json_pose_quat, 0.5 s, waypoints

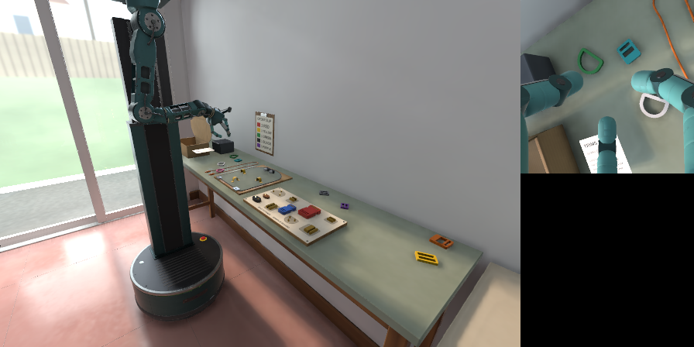R -5 359 186, -12 55 -83, 48 -69 -53, 50, tips 0 -33 153, 29 17 153, -29 17 153. Base. Camera 1223 -272 463, -76 54 -36, 58 81 0
{"arm": {"position": [-0.005, 0.359, 0.186], "rotation": [0.293, -0.920, -0.259, -0.015], "gripper": 0.050, "thumb": [0.000, -0.033, 0.153], "index": [0.029, 0.017, 0.153], "middle": [-0.029, 0.017, 0.153]}, "base": [0.000, 0.000, 0.000]}

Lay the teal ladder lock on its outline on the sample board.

{"arm": {"position": [-0.004, 0.359, 0.186], "rotation": [0.293, -0.920, -0.259, -0.014], "middle": [-0.028, 0.017, 0.152]}, "base": [-0.063, 0.000, -0.003]}
